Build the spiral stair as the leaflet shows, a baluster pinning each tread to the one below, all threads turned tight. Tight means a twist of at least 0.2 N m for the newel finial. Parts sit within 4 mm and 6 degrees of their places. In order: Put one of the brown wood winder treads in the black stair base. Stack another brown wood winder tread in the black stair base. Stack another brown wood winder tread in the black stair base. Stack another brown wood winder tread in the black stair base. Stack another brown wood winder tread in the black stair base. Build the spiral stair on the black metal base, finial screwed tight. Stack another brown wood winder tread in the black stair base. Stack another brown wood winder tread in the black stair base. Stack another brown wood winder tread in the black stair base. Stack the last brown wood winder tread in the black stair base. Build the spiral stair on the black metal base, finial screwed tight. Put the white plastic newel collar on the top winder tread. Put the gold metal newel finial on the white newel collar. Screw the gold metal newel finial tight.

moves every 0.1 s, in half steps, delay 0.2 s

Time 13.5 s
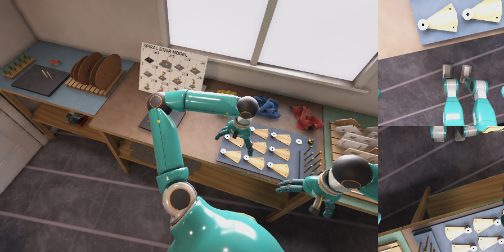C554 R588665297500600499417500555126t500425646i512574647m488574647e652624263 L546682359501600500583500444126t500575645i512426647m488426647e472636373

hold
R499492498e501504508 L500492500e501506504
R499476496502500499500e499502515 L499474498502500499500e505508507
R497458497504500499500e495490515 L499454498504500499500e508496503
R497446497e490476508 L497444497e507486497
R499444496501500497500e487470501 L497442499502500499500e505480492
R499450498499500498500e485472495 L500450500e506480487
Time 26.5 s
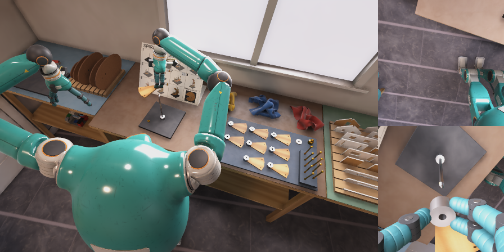C554 R459673438482598493529499404018t500482645i512517646m488517646e527633398 L372663400500600501600500494126t500575645i512426647m488426647e317624351

R500512500500500500500
R500532500497498499500
R500550500496498500500
R501554502
R500550500
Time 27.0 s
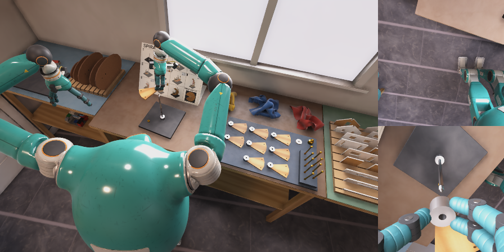C554 R459677438482598492529498404018t500482645i512517646m488517646e527635398 L372663400500600501600500494126t500575645i512426647m488426647e317624351

R499540498
R500526500
R500512500
R501506502499500498500
hold
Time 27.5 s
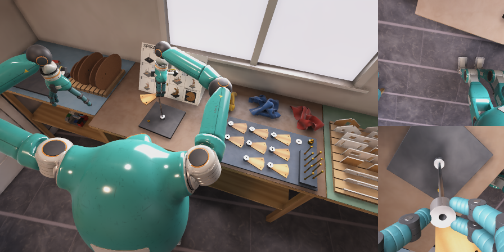C554 R458687437481598492530497405018t500482644i512517646m488517646e528642398 L372663400500600501600500494126t500575645i512426647m488426647e317624351

hold
R503518501498498505500t500514495i500488496m500488496
R503540503497498510500t500512495m500489496
R503562503497500510500t500512496i500489496
R503572503497500510500t500511496i500490496m500490496e516540496
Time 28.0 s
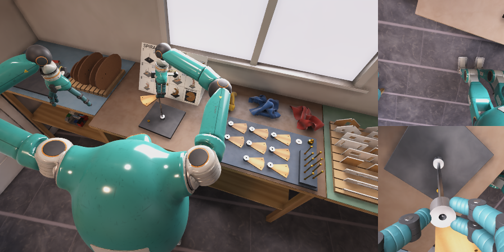C554 R458691437480597490531496405018t500482645i512517646m488517646e528643398 L372663400500600501600500494126t500575645i512426647m488426647e317624351

R503580503i500490497
R503582503t500510497i500491497m500490497
R503582503
R503582503m500490497
R503580503t500509497i500492498
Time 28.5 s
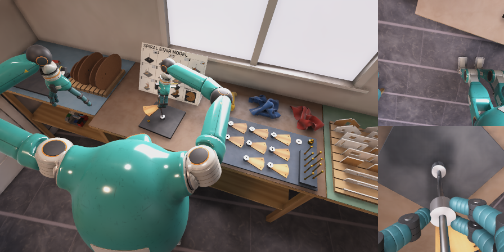C554 R458711437475596488531496405019t500482645i512517646m488517647e531655397 L372663400500600501600500494126t500575645i512426647m488426647e317624351

R503576503t500508497m500492497
R503564503i500493498e495526498
R503546503t500507498i500494498m500493498
R503524503t500506498
Ri500495498
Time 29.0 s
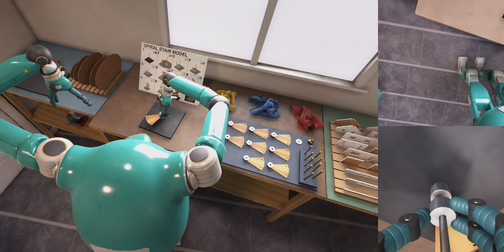C554 R458730437475596488531496405019t500481645i512517647m488518647e530665396 L372663400500600501600500494126t500575645i512426647m488426647e317624351

Rt500505498m500494497
Ri500496499m500494498
R501500504m500493497
R501500502500502500500t500507497i500494498m500491497
R498500501500506500500t500508497i500493498
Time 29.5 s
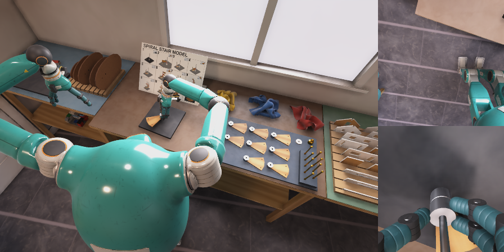C554 R458732437475596488531496405020t500481645i512517646m488518647e530667396 L372663400500600501600500494126t500575645i512426647m488426647e317624351

R498500501m500490497
Rt500509497i500492497
Rt500510497
Ri500492498m500490496
Rt500507498i500494499m500492498
R498502501t500502499i500498499m500497499
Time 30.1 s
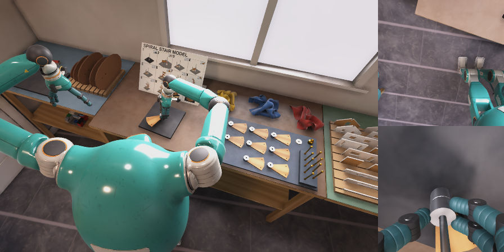C554 R458732437474596489529496404019t500482645i512517646m488518647e530667396 L372663400500600501600500494126t500575645i512426647m488426647e317624351

Rt500499500i500501500m500501500
Rt500498500i500502500m500502500
Rt500497500i500503500m500503500
Rt500495500i500503500m500504500
Rt500493500i500507499m500507499
hold
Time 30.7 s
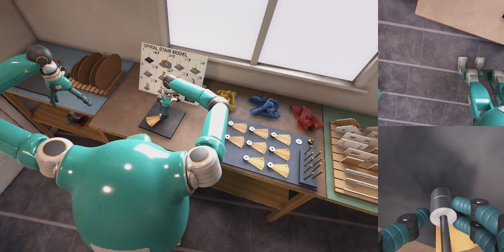C554 R458732437474596489529496404024t500479645i512520647m488520647e530667396 L372663400500600501600500494126t500575645i512426647m488426647e317624351

Ri500504500
Rt500499500m500499500
R502490499t500505499i500496500m500496499
R503476501t500502500i500498500m500498500
R503462503t500504499i500497499m500497499
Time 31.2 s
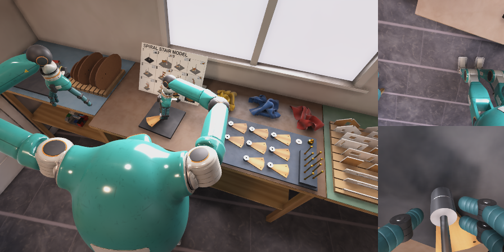C554 R458732437474596489529496404037t500473645i512527646m488527646e530667396 L372663400500600501600500494126t500575645i512426647m488426647e317624351

R504450500t500500501i500500501m500500501
R503426501t500504500i500497500m500497500
R502406499t500499501i500500501m500500501
R499388498e504438505
R499376498i500501500e500430506
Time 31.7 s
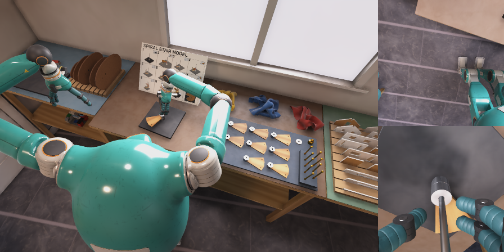C554 R459720437474596489529497404030t500477645i512524647m488523646e532661396 L372663400500600501600500494126t500575645i512426647m488426647e317624351

R499374498m500501500e495430504
R501386497
R512406493500504500500
R528440485500510500500
R557472469501518497500
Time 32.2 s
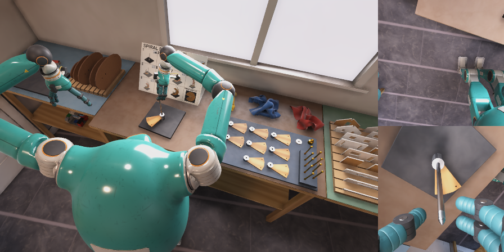C554 R459692437474596489528497404031t500475646i512524647m488524647e532644397 L372663400500600501600500494126t500575645i512426647m488426647e317624351

R583490455500528496500
R603506445500534496500e610494442
R610514442500538496500e614492428
R613518439500540496500e607494417
R613520439498540494500e597492408
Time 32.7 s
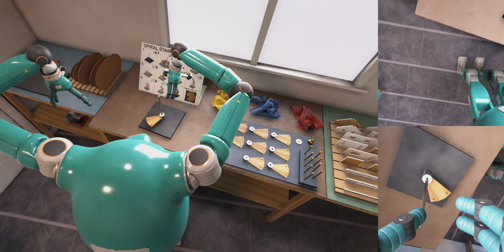C554 R476681428475597496508498400032t500475646i512524647m488524647e551640389 L372663400500600501600500494126t500575645i512426647m488426647e317624351

R612518441498538494500
R614518441498538494500
R612520439498538494500
R612518439498538494500
R612518441498538494500
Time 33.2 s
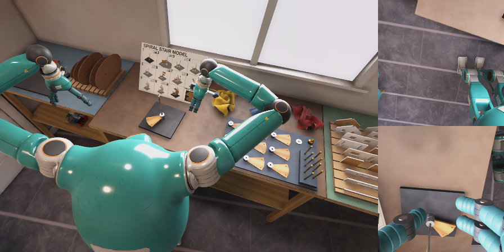C554 R507686412480598504471498404032t500475646i512524647m488524647e577637362 L372663400500600501600500494126t500575645i512426647m488426647e317624351

R612516441496538495500
R613518439496538495500
R612518439496538495500
R612516441499538496500
R612516441497540497500e477452404
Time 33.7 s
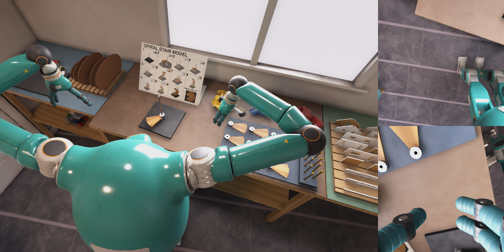C554 R538691395486599508439498421032t500475646i512524647m488524647e586626328 L372663400500600501600500494126t500575645i512426647m488426647e317624351

R614518441496540495500
R612518441496538495500
R612518439494538496500
R612516441495538498500
R614518441497540497500
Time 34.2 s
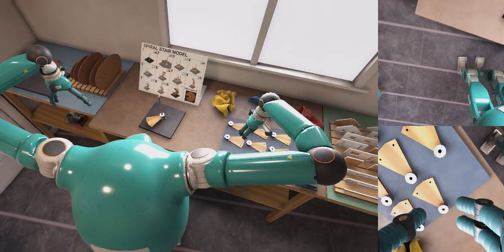C554 R569696379493599509414499448032t500475646i512524647m488524647e580614303 L372663400500600501600500494126t500575645i512426647m488426647e317624351

R612518441496540495500
R612516441495538498500
R612518439495538498500
R612518441495540498500
R612518441495540498500
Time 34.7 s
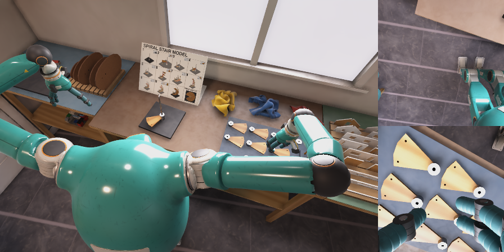C554 R596700365498600507402499479032t500475646i512524647m488524647e576609297 L372663400500600501600500494126t500575645i512426647m488426647e317624351

R610518442494538500500
R609518443496538500500
R591520454496532500500
R570522464497524499500
R540516480497512499500
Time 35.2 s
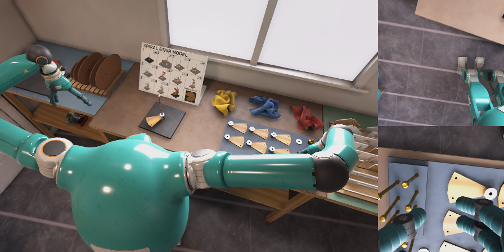C554 R630705347499600502402499519032t500475646i512524647m488524647e580614301 L372663400500600501600500494126t500575645i512426647m488426647e317624351

hold
R500500500499500498500
hold
R499502498t500504500i500497500m500496500
R500522496500502500500t500505500i500495500m500495500
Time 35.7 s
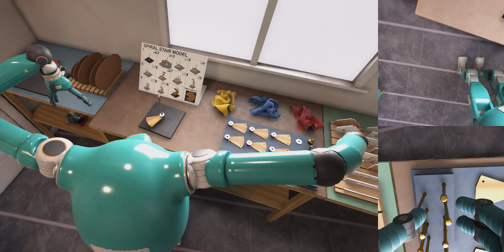C554 R639709342500600500405500530032t500475646i512524647m488524647e583618305 L372663400500600501600500494126t500575645i512426647m488426647e317624351

R501546491i500495500m500495500
R502554493t500503499i500498499m500498499
R500548496499500498500t500508497i500495498m500494498
R499532498t500502500i500499500m500498500
Rt500505499i500496500m500496500
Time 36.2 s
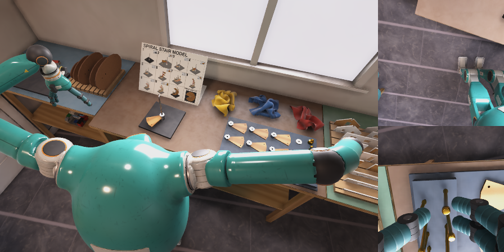C554 R639716341500600500405500531022t500480645i512519646m488519646e584620307 L372663400500600501600500494126t500575645i512426647m488426647e317624351

Rt500496501i500501501m500502501
hold
Rt500505501i500495501m500495501
Rm500494500
Rt500509500i500493500m500493500
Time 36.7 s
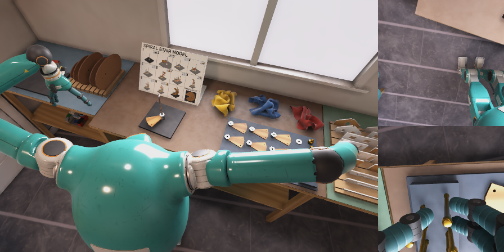C554 R639720340501600500405501531018t500482645i512517646m488517646e584621309 L372663400500600501600500494126t500575645i512426647m488426647e317624351

Rt500506499i500492498m500492498
Rm500494499
Ri500496499
hold
hold
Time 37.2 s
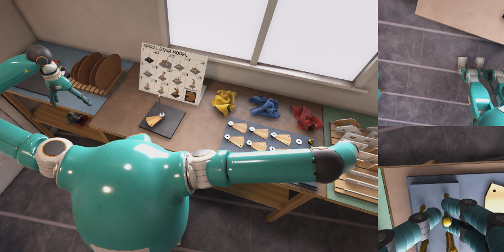C554 R639720340501600500405501531000t500492645i512508646m488508646e584621309 L372663400500600501600500494126t500575645i512426647m488426647e317624351

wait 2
R500492500
R500484500
R500476500
R500470500
R500460500
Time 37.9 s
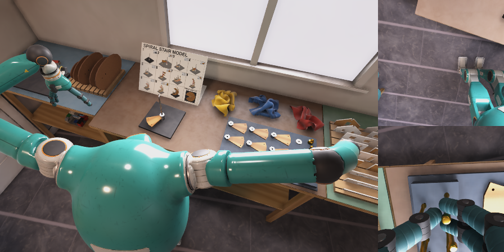C554 R639718340501600500405501531000t500493645i512506645m488506646e584620308 L372663400500600501600500494126t500575645i512426647m488426647e317624351

R493454503500502500500
R462456517500504500500
R425464533501508502500
R400472546501512502500
R385476553500514500500
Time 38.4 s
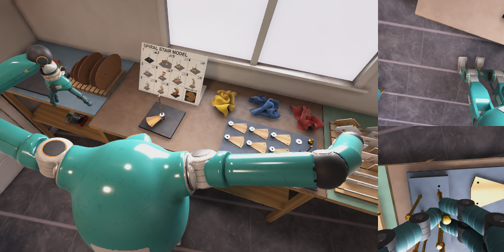C554 R634707343501600500406501533000t500493645i512506645m488506646e581615303 L372663400500600501600500494126t500575645i512426647m488426647e317624351

R380478555500514500500
R379480553501514502500e484482487
R377480554499514503500
R380478555501514502500
R382480555501514502500
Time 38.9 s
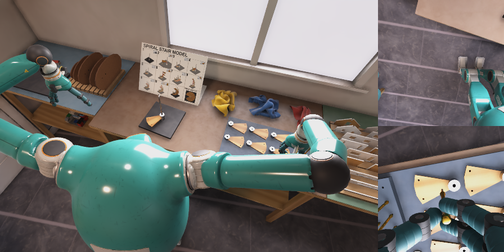C554 R606701356501600500410501544000t500493645i512506645m488506646e574607297 L372663400500600501600500494126t500575645i512426647m488426647e317624351

R380480555501514502500
R379480553499514503500
R379480553501514502500
R379480553501514502500
R380480555501514504500
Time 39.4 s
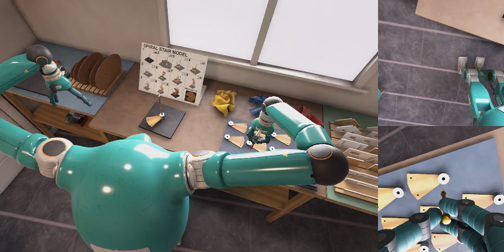C554 R570695372501600500417501555000t500493645i512506645m488506646e576607302 L372663400500600501600500494126t500575645i512426647m488426647e317624351

R380480555500514504500
R377480554499516503500
R380482555501516502500e513612654 Le501500502
R380484555501514502500e480592664
R377486554500514500500e452570664
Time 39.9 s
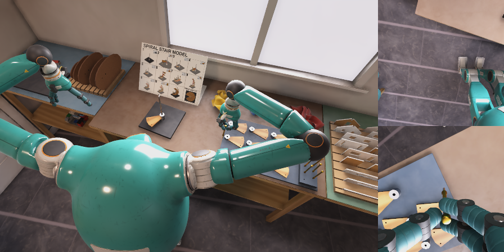C554 R537689386500600500425500566000t500493645i512506645m488506646e587627327 L372663400500600501600500494126t500575645i512426647m488426647e317624351

R377488554500514500500e429544654
R375486555501514502500e419508633
R375488555499514503500e409484615
R379486553501514502500e403474598
R379484553501514502500e397480587
